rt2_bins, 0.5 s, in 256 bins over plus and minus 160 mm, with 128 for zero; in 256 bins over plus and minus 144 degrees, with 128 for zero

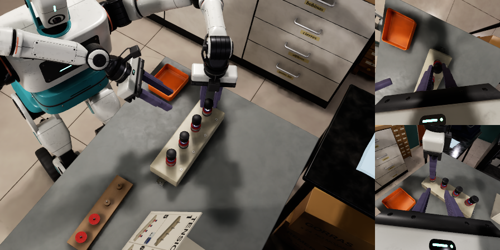R 440 150 157, 49 55 -67, 75 -66 0, 46. L 503 267 109, 0 0 -100, 65 76 0, 29. Base. Camera 957 -275 1135, -36 36 -86, 63 77 6

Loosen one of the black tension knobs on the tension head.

0 128 128 128 128 128 128 164 128 129 128 128 128 183 217 128 128 128
